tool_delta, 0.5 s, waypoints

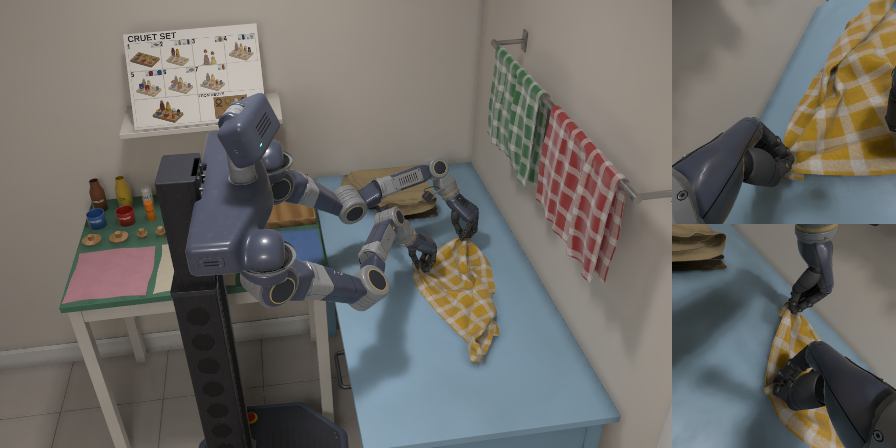R 201 1315 1674, -1 100 2, 93 0 36, 0, tips 17 40 124, 22 52 126, 6 51 126, -13 47 122, -28 49 109. L 344 1291 1778, 0 100 0, -83 0 56, 0, tips 13 -43 123, 21 -48 125, 2 -51 125, -13 -47 121, -28 -49 110. Base. Camera 2117, -3 57 82, 100 4 0

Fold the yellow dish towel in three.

R474492434499497489500t504537480i496478489m498489493r500500500l500501500 L523496461500500500500t507469483i498518491m502510494r500500500l500499500 B500500500
